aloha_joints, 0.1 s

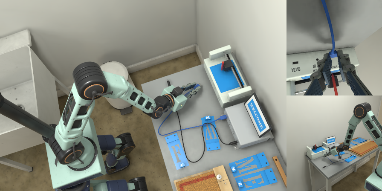R joints -19 34 -15 129 -30 -41 20, 601 129 59, 74 33 -58, -40 92 0, 16. Torso joints 306. Camera 420 -392 1301, -4 42 -91, 94 -30 -18
[-0.335, 0.591, -0.263, 2.254, -0.516, -0.717, 0.353, 0.11, 0.306]

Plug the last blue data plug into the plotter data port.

[-0.399, 0.586, -0.310, 2.283, -0.304, -0.699, 0.306, 0.00, 0.307]
